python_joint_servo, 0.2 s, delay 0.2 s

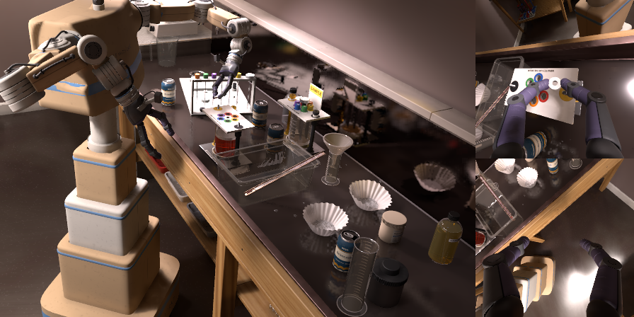R joints 100 80 -69 117 -84 3 -139, 415 -420 370, 54 17 -82, 3 -98 -18, 84, tips 0 -51 146, 0 50 146. L joints 86 56 -95 86 -64 43 84, 373 248 234, -17 -72 -68, -77 52 -37, 15, tips 0 16 146, 0 -15 147. Torso joints 632. Base. Camera 885 -1582 1059, -19 84 -50, 96 26 7
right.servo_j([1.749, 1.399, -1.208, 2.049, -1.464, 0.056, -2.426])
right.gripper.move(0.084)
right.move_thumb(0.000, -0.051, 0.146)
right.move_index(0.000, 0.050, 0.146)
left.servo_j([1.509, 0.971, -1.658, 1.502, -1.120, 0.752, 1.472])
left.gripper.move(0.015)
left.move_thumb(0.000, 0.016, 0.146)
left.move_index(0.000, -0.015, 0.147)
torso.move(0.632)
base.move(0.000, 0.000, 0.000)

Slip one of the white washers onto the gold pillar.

left.servo_j([1.454, 0.922, -1.604, 1.394, -1.210, 0.798, 1.808])
left.gripper.move(0.000)
left.move_thumb(0.000, 0.007, 0.142)
left.move_index(0.000, 0.000, 0.141)
